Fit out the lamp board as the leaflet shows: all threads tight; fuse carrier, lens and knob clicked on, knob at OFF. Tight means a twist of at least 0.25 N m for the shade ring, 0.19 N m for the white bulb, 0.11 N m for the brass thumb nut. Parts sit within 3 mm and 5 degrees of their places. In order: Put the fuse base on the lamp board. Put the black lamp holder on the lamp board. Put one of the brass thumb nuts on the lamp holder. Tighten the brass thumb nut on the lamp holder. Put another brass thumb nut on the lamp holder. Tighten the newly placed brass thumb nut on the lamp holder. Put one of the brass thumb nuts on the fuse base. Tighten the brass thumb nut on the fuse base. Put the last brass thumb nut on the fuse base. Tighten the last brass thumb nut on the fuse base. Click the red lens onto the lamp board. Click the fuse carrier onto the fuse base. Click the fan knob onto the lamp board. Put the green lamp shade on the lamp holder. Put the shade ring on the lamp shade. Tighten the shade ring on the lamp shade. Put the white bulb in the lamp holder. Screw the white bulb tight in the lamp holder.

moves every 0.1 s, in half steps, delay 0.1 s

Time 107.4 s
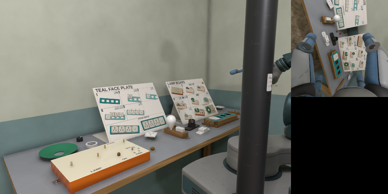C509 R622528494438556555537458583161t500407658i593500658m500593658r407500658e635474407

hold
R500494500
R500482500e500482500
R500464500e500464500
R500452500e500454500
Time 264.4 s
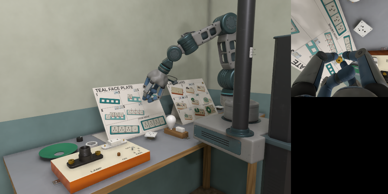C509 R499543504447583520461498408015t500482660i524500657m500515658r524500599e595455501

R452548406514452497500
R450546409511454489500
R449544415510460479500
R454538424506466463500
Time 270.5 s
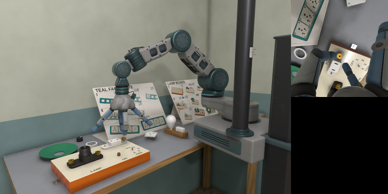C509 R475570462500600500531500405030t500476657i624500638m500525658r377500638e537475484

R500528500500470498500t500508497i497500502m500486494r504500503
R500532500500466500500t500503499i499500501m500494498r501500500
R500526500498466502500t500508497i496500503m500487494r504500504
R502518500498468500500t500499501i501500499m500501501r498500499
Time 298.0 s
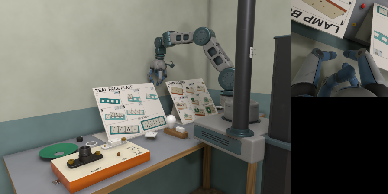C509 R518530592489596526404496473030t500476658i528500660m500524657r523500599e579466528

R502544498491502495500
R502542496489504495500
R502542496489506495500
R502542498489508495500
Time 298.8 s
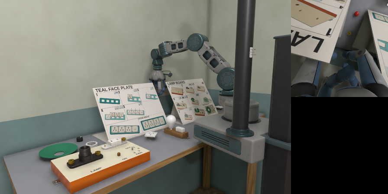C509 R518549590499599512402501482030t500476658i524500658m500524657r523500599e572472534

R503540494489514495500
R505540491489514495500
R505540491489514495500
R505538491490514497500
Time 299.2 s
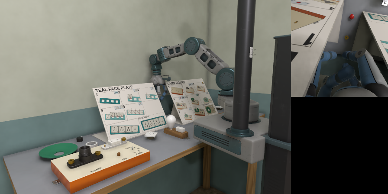C509 R519558588504600503400504492030t500476658i524500658m500524657r523500599e569477538

R507538489490514497500e500522516
R507538487492512499500
R505538487492510499500
R507538487492508499500
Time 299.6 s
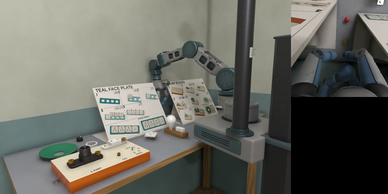C509 R520565586506600497400506501030t500476658i524500658m500524657r523500599e568481541

R505538485492508501500
R504536483494508501500
R505532485494506501500
R501526488
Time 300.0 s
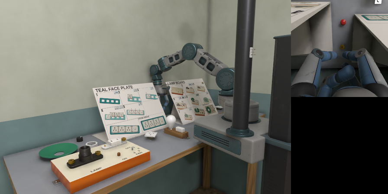C509 R522574582506599490401507508030t500476658i524500658m500524657r523500599e567483543

R501516494498502500500
hold
hold
R500500500
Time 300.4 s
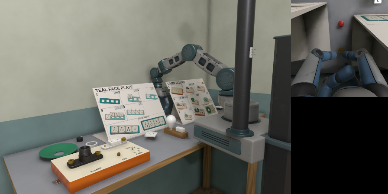C509 R522578581506599488401507509030t500476658i524500658m500524657r523500599e567484544

hold
R502508496498500500500
R503522492496500502500
R503532490494500503500
R505534487494500503500
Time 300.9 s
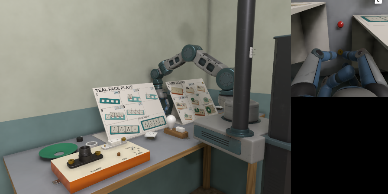C509 R522581580505599486401506509030t500476658i524500658m500524657r523500599e567485545

R505532487496500502500
R505526491496498504500
R505522493
R505518493498498502500
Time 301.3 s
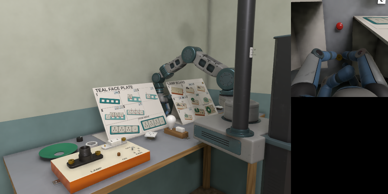C509 R523587577503599483400504508030t500476658i524500658m500524657r523500599e568487546

R502512496
R496506504502498502500
R493502511506498501500
R491500513508496501500
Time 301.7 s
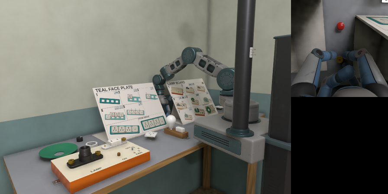C509 R523590577502599484400503507030t500476658i524500658m500524657r523500599e568488547

R489498513508496503500
R489500513508496503500
R491500515508498501500
R490500515510498501500
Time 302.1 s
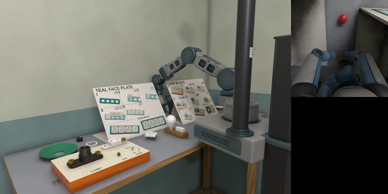C509 R521590580501599490400501504030t500476658i524500658m500524657r523500599e567488546

R489500513510496501500
R489500513508496501500e499508494
R489500513508498501500
R491502513508498501500
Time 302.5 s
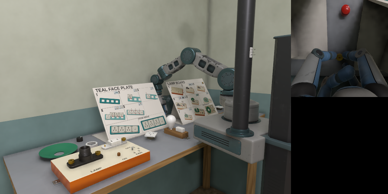C509 R519590583500600496400500502030t500476658i524500658m500524657r523500599e566489545

hold
R500500500
R504500496
hold
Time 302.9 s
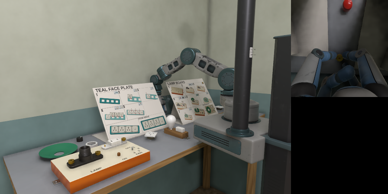C509 R518590585500600499400500501030t500476658i524500658m500524657r523500599e565489544

R502500498
hold
hold
hold
R504502496
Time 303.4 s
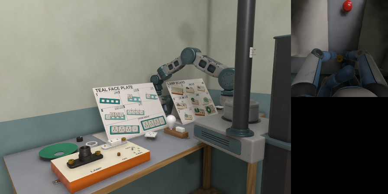C509 R518590584500600499400500501030t500476658i524500658m500524657r523500599e566489544

R507504491
R505502493
hold
hold
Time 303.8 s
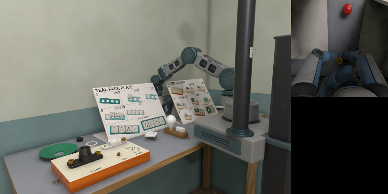C509 R519590583500600499400500501029t500477657i524500658m500524657r523500599e566488543

Rt500501500m500493500
Rt500511500
Rm500493500
Rm500493500
Rm500492499
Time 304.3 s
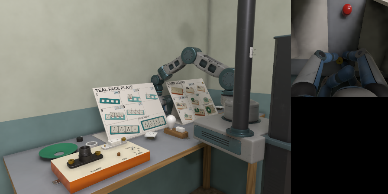C509 R519590583500600499400500501017t500484658i524500658m500520658r523500599e566488543

hold
Rm500489497
Rm500488495
Rm500487493
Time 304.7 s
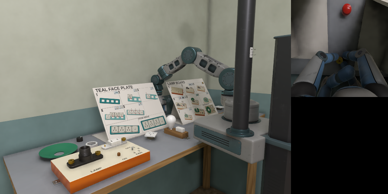C509 R519590583500600499400500501016t500483659i524500658m500518659r523500599e566488543

Rm500489494
R502504500m500490495
Rm500490495
Rm500491495
R502502500
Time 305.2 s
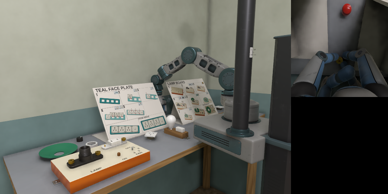C509 R519590583500600499400500501015t500483659i524500658m500517659r523500599e566488543

R502498500
R500494500
R500492500
R500494500m500498499
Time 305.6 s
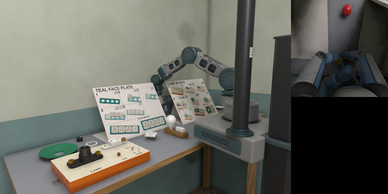C509 R519589583500600499400500501015t500483659i524500658m500517658r523500599e567488543

Rm500496499
Rm500495498
Rm500492496
R500498500m500489495
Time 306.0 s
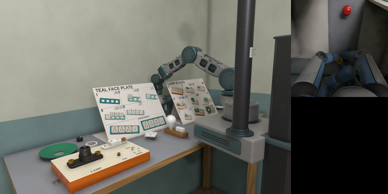C509 R519589583500600499400500501016t500484659i524500658m500519659r523500599e567488543

R500494500m500487493
R500488500500504500500
R500478498500504502500
R498470500500504504500
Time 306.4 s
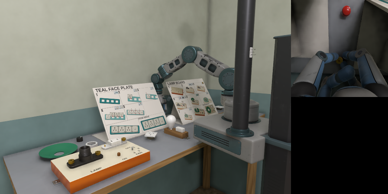C509 R519587583500600499400500502015t500482660i524500658m500516657r523500599e567487543

R494464503500502504500
R493462507500500504500
R493460509
R499460508500500498500
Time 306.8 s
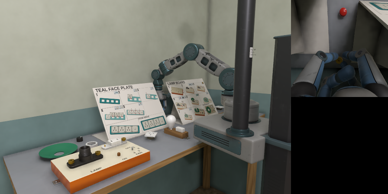C509 R518580584497600500400497504015t500482660i524500658m500516657r523500599e569483542

R505458508500500496500
R507460507499500494500
R507460507499498494500
R505460508499496494500
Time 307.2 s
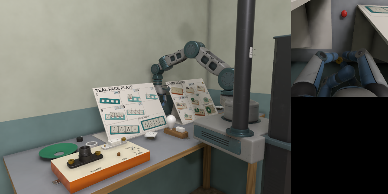C509 R519571585499600500400499504015t500482660i524500658m500516657r523500599e570480541

R501460508500492496500
R501458508502490496500
R499458506502488498500
R496458502502484500500
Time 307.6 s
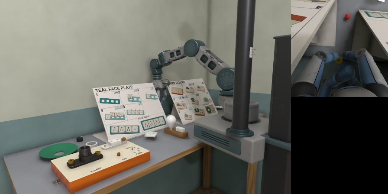C509 R520563587502600500400502499015t500482660i524500658m500516657r523500599e569478540

R498458502504482500500
R498458502504480502500
R498458500504478504500
R498458498506478503500
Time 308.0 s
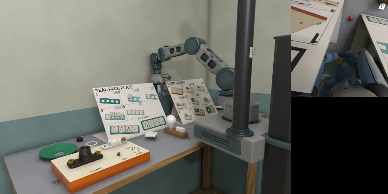C509 R519554588501600502401502486015t500482660i524500658m500516657r523500599e570475538

R498458498506478503500
R498458496506478503500
R498460498507480505500
R498458496505484506500
